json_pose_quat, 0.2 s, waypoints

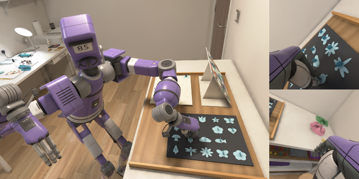R 316 -367 1117, 0 0 -100, 100 0 0, 96, tips 15 -12 123, 21 106 124, 4 106 125, -13 107 122. L 602 121 913, -6 26 -96, -81 -58 -11, 0, tips 15 -39 125, 17 -50 125, 7 -43 68, -10 -41 60. Camera 850 -427 1587, -61 57 -55, 74 66 -13
{"right": {"position": [0.316, -0.367, 1.117], "rotation": [0.000, 0.707, 0.707, 0.000], "gripper": 0.096, "thumb": [0.015, -0.012, 0.123], "index": [0.021, 0.106, 0.124], "middle": [0.004, 0.106, 0.125], "ring": [-0.013, 0.107, 0.122]}, "left": {"position": [0.602, 0.121, 0.913], "rotation": [0.105, -0.885, 0.446, 0.087], "gripper": 0.000, "thumb": [0.015, -0.039, 0.125], "index": [0.017, -0.050, 0.125], "middle": [0.007, -0.043, 0.068], "ring": [-0.010, -0.041, 0.060]}}

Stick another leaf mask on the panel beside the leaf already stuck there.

{"left": {"position": [0.602, 0.121, 0.916], "thumb": [0.016, -0.046, 0.122], "index": [0.018, -0.043, 0.122], "middle": [0.007, -0.043, 0.066], "ring": [-0.010, -0.042, 0.059]}}
